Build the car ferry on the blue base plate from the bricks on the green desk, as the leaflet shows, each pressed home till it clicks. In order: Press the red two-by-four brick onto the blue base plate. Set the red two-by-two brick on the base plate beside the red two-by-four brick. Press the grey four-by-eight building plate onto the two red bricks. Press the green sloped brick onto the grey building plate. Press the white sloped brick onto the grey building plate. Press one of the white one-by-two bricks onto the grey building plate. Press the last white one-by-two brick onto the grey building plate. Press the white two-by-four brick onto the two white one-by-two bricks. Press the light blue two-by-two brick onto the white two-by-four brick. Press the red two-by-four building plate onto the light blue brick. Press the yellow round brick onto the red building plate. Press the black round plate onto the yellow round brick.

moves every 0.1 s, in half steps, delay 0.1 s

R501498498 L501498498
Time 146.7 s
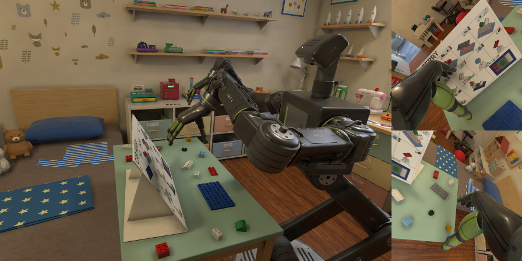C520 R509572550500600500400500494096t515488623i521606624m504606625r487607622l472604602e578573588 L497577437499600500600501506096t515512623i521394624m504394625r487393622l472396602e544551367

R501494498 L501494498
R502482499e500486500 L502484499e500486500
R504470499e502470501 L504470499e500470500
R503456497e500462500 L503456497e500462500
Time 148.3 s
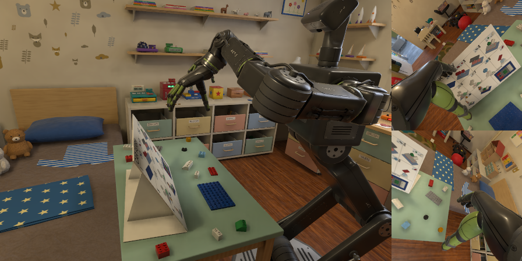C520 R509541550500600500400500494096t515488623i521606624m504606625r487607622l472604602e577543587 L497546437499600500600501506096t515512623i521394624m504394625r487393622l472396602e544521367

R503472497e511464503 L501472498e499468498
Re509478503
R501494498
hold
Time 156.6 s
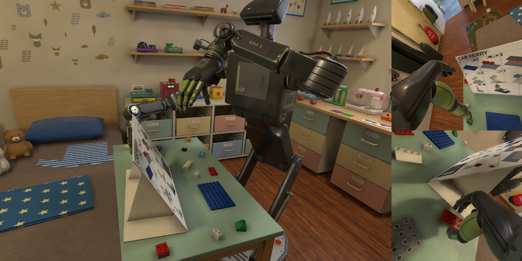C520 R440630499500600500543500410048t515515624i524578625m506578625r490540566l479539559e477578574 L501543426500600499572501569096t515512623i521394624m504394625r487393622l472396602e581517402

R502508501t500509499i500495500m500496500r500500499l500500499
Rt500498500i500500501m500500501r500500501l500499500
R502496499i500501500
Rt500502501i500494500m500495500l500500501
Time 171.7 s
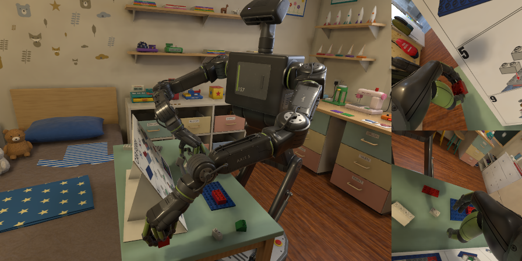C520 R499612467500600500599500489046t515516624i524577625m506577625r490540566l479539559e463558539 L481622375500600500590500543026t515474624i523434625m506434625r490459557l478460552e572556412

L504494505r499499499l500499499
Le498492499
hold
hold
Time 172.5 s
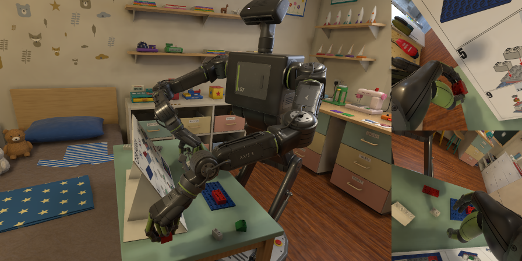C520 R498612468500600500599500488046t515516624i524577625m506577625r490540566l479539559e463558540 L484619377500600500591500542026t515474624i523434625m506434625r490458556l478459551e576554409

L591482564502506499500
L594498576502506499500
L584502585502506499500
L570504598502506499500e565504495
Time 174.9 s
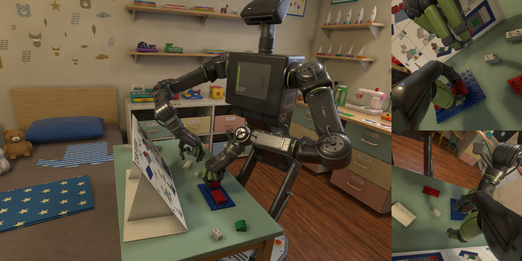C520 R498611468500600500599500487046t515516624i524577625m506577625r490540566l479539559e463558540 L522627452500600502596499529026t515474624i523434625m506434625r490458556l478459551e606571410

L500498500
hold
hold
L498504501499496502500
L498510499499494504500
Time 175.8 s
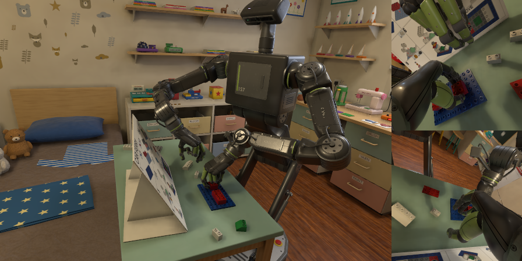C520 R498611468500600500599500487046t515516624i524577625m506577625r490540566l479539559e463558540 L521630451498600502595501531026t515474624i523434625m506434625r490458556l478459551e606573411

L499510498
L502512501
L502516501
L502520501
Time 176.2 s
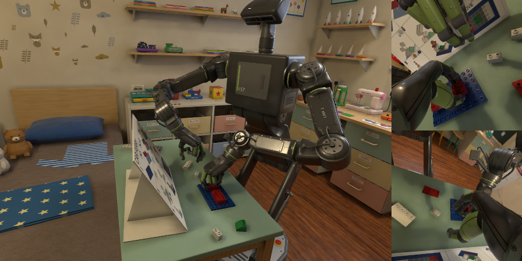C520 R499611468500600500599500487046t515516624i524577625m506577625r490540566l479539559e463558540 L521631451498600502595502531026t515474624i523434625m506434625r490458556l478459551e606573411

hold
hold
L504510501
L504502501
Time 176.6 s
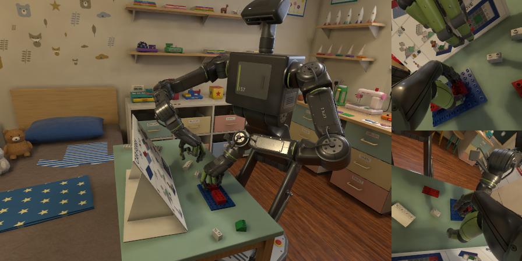C520 R499611468500600500599500487046t515516624i524577625m506577625r490540566l479539559e463558540 L521631451498600502595501531026t515475624i523434625m506434625r490458556l478459551e606573411

L504500501498500501500
hold
hold
L504506499505500503500
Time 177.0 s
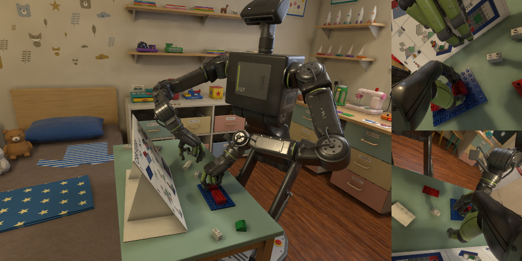C520 R498612468500600500599500487046t515516624i524577625m506577625r490540566l479539559e463558540 L521631451498600502595502531026t515475624i523434625m506434625r490458556l478459551e606573411

L503512497509500503500
L504518499e506498498
L504522499
L502524499
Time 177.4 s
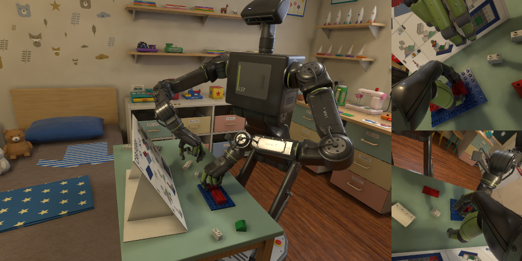C520 R499611468500600500599500487046t515516624i524577625m506577625r490540566l479539559e463558540 L521631451496600506595502531026t515475624i523434625m506434625r490458556l478459551e608572410

L504522499
L504514499
L504504501
L504502501
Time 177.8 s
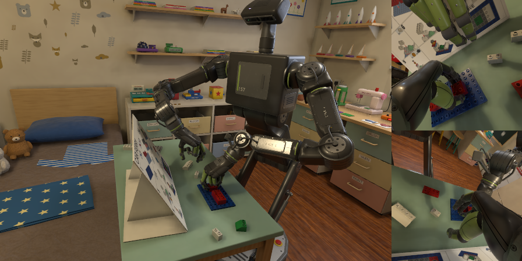C520 R499611468500600500599500487046t515516624i524577625m506577625r490540566l479539559e463558540 L521631451497600506595501531026t515475624i523434625m506434625r490458556l478459551e608572410

hold
hold
hold
hold
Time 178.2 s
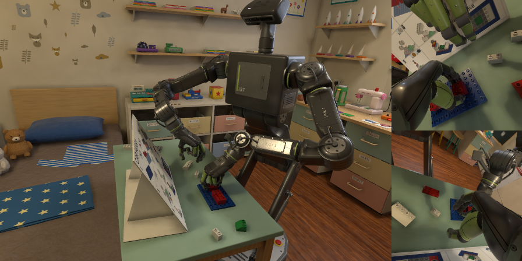C520 R498611468500600500599500487046t515516624i524577625m506577625r490540566l479539559e463558540 L521631451496600506595502531026t515475624i523434626m506434625r490458556l478459551e608572410

Rt500497501i499504501m500496498
Rt500489502i497514502m499480488
Rt500479500i495521500m499472472
Rt500477498i494521497m500474459
Rt500484497i494514497m501488466
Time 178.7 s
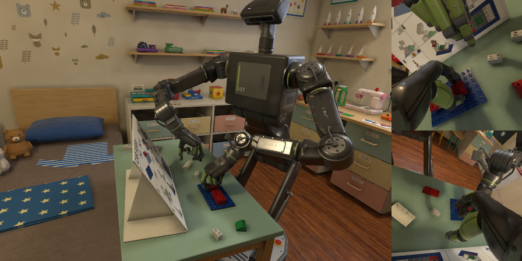C520 R498611468500600500599500487059t515500626i520596626m505551603r490540566l479539559e463558540 L521631451496600506595502531026t515475624i523434626m506434625r490458556l478459551e608572410

Rm501496484
Rm501499494
Rm500500496
hold
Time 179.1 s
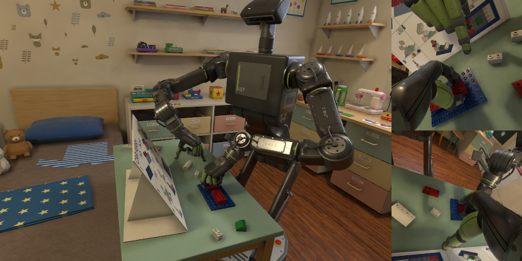C520 R498611468500600500599500487071t515488623i515604624m506543577r490540566l479539559e463558540 L521631451496600506595502531026t515475624i523434626m506434625r490458556l478459551e608572410

hold
hold
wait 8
R480492537t501514501i500491501 Lt502482495i499509497m500509497
R458488574t501516501i500488501 L502500499t500497500i500502500m500502500
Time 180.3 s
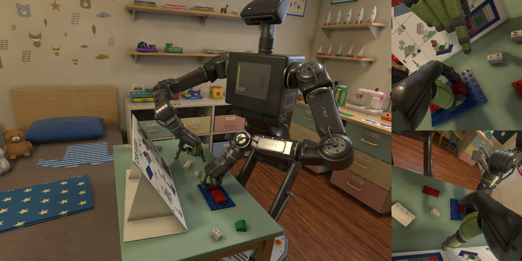C520 R498611468500600500599500488070t515489623i515603624m506544574r490540566l479539559e463558540 L521631451496600506595502531026t515475624i523434626m506434625r490458556l478459551e608572410

R443492595500498500500t500514500i500490500 L502494501t500502500i500498500m500498500
R439502602t500511500i500494499 L502484501t500503500i500496500m500496500
R433508604500498500500i500492499e496474595 L500468500t500506500i500492500m500492500r500501501l500501501
R432510600500496500500t500509500i500495500 L501456498t500508500i500490500m500491500r500503503l501502503
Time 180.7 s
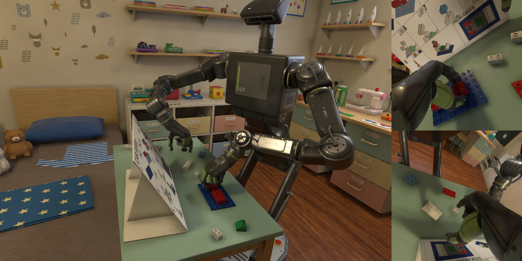C520 R483611492500600500599500489041t515509624i515588626m506544574r490540566l479539559e460554564 L521628451496600506595502531035t515479624i523429626m506429625r490458556l478459551e608571409

R427508597t501522497i501482499m500500498r500500498l500500498 L516450483499498498500t500505500i500494500m500494500r500501506l501502505
R426508594502496499500t500505500i500493500m500499500r499500500l501500500 L531446465498496499500r500500505
R424510594502496499500t500493501i500502500m500500501r500500501l500500501 L546448446496492499500r500500503e551448474
R424510594t499488501 L559454432497490497500r500500502l500500502
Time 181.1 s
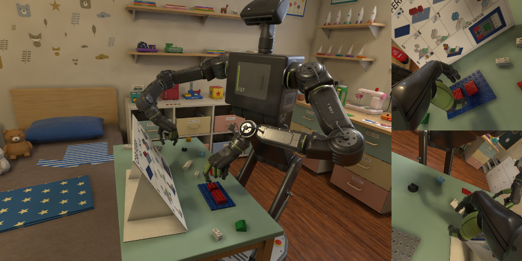C520 R469613511500600499600500491024t516521624i516576625m506543574r490540565l479539559e461550577 L525618445497600504594502533046t515484624i523423626m506423625r490460562l479461556e611566406

R429512591500496500500 L563458426497490497500r500500502
R436516584 L563460426497490497500r500500502l500500502
R451526565 L560462429497490497500r500500502
R467530543502498501500 L554464437497492497500r500500502l501500502
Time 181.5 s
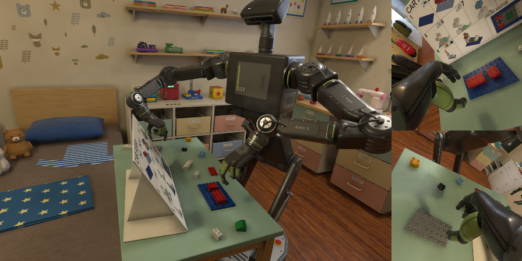C520 R454617530500600499600500493037t515511624i515582626m506544575r490540566l478539560e464546587 L539610429499600501591500541046t515484624i523423626m506423625r490460564l478461558e628554403

R486520521 L533478463
L510492486
L501498498
R502498499
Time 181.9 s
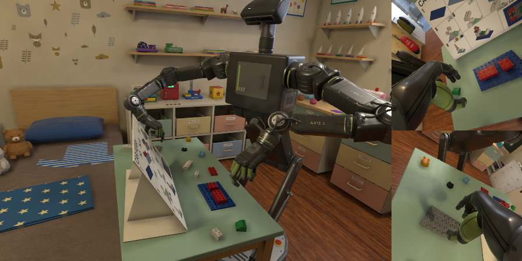C520 R451620534500600500600500494037t515511624i515582626m506544575r490540566l478539560e465546588 L544606423500600500590500543046t515484624i523423626m506423625r490460566l479461560e637547403

hold
hold
L504498501
R502498499 L504500501
hold
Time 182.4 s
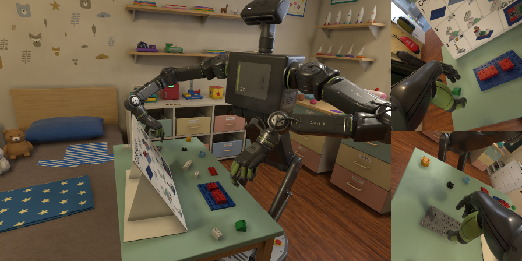C520 R451620534500600500600500494037t515511624i515582626m506544575r490540566l478539560e465546588 L544606423500600500590500543046t515484624i523423626m506423625r490460566l479461560e637547404

hold
hold
R498526501
R494552502e496518480
R496552501500502500500
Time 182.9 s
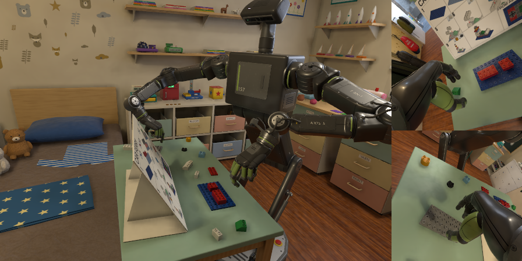C520 R450625534500600500600500494037t515511624i515582626m506544575r490540566l478539560e464549585 L544606423500600500590500543046t515484624i523423626m506423625r490460566l479461560e637547404

R500536500
R502526501
R502520501t500507500i499495500
R502514501
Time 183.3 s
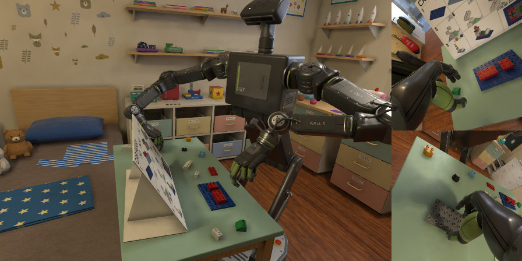C520 R450632534500600500600500493037t515511624i515582626m506544575r490540566l478539560e464551583 L544606423500600500590500543046t515484624i523423626m506423625r490460566l479461560e637547404

R502508501i500495500
Rt500504500i500495500
hold
R500502500i500495500
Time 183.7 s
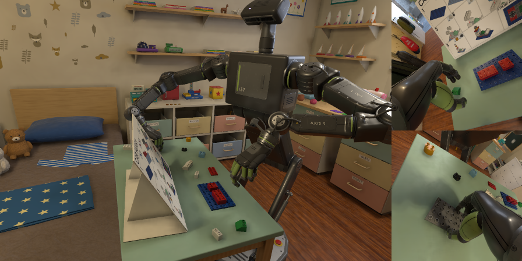C520 R450634534500600500600500493032t515515624i514579626m506544575r490540566l478539560e464552583 L545606423500600500590500543046t515484624i523423626m506423625r490460566l479461560e637547404

R500500500t500505500
Ri500495500
R502498501t500501500i500498500
Rt501507499i501491499m500500499r500500499l501500499
R501496502m500500498r500500498l501500498
R501494502t501508499i501491499m500500497
R501494502r500501498l500501498
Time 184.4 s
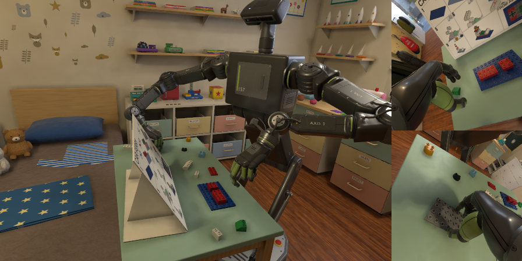C520 R450633534500600500600500493026t515519624i515576625m506544573r490540565l479539558e464551583 L544606423500600500590500543046t515484624i523423626m506423625r490460566l479461560e637547404

R502494501t501506499i501493499
R502492499t501507499i501493499m500500499
R500488500t500507499i500492499m500500498r500500498l500500499
R501482502t500508499m500500497l500500498
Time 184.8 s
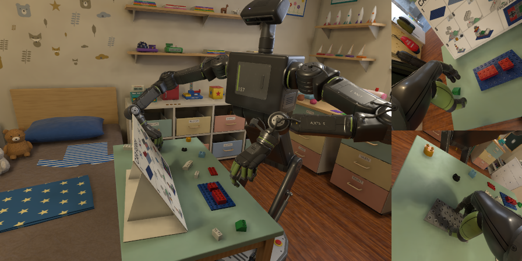C520 R450632534500600500600500493021t515522624i516572625m506544571r490541563l479540557e464551584 L544606423500600500590500543046t515484624i523423626m506423625r490460566l479461560e637547404

R502472501t500510498i501490498m500500497r499500497l500500498
R502466499t501511498i502489498l500501498
R502476499t501512497i502488497m500500498r500501498l500501498
Rt501513497i502487497r500501498
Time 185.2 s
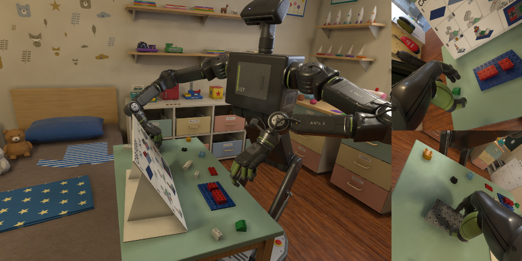C520 R450627534500600500600500493021t515522624i515572625m506544567r490541560l478541554e464549586 L544606423500600500590500543046t515484624i523423626m506423625r490460566l479461560e637547404

Rt501514497i502486496m500501498
Rt501516497i502485496r500501499l500500499
R506494498t501517496i501484496r500501499
R531478484500496500500t501513497i501487497m500500498r500501498l500501499
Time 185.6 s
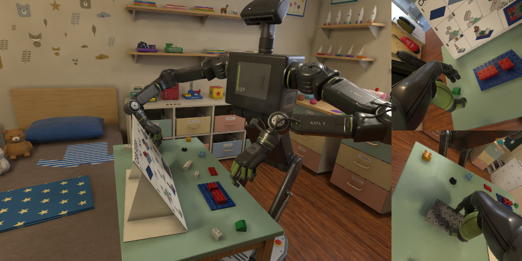C520 R450626534500600500600500493022t515521624i516571625m506545565r490542558l478541553e464549585 L544606423500600500590500543046t515484624i523423626m506423625r490460566l479461560e637547404

R557462468500492500500l500501499
R576462454500492500500t501514497
R582472448500490500500t501515497i502486497l501500499e494498487
R584480441500490500500t501517496i502484496
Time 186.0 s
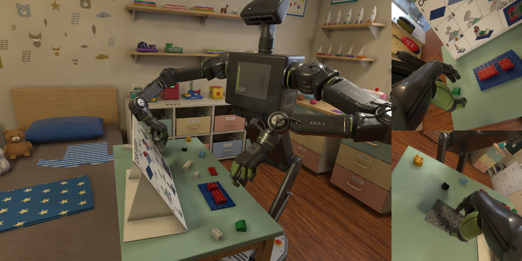C520 R462620526500600500600500498022t515522624i515571625m506545563r490543557l478542552e464547585 L544606423500600500590500543046t515484624i523423626m506423625r490460566l479461560e637547404

R581484436500490500500t502520495i503481495
R576488429500490500500t502522494i503479494
R571490424500490500500t502523494i503478494m500500499
R565492419500490500500i502477493
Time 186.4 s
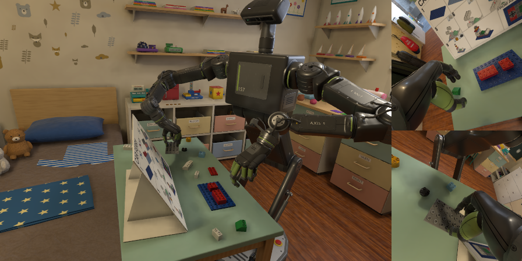C520 R479617511499600501600501506021t515522624i516571625m506545563r490543556l478542551e462553574 L544606423500600500590500543046t515484624i523423626m506423625r490460566l479461560e637547404

R560494417500490500500e493526416
R557494414498492501500e497522409
R553496413498492501500t502524493e502520405
R553498413500492500500t502525493i504476493
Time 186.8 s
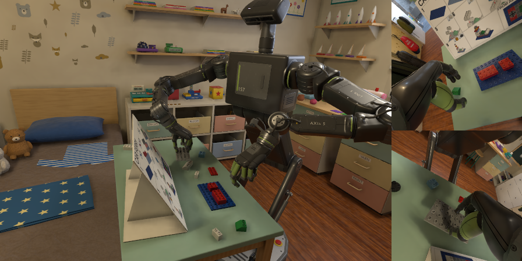C520 R491617495499600501599501513021t515522624i514571625m506545563r490543556l478542551e461557560 L544606423500600500590500543046t515484624i523423626m506423625r490460566l479461560e637547404

R553498413500492500500t502526492i504476492
R553496413498490501500t502528491i504474491
R555496414499490502500t503530490i505472490
R558496415499490502500t503531489i505470489
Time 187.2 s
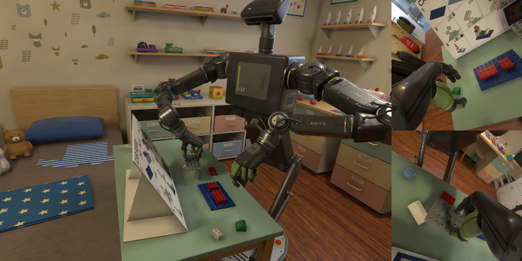C520 R503616472499600501598501520021t515522624i514571625m506545563r490543556l478542551e466562532 L544606423500600500590500543046t515484624i523423626m506423625r490460566l479461560e637547404

R558498417498492501500t503532489e542498404
R561500419498492501500
R560500421498490501500
R556506431498492501500
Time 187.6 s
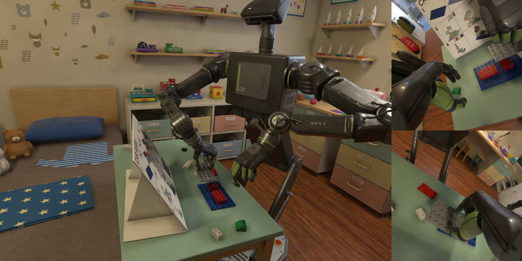C520 R515616456498600501597502526021t516522624i514571625m506545563r490543556l478542551e474561516 L545606422500600500590500543046t515484624i523423626m506423625r490460566l479461560e637547404

R546514444498494501500
R526522469
R508524491
R501516502
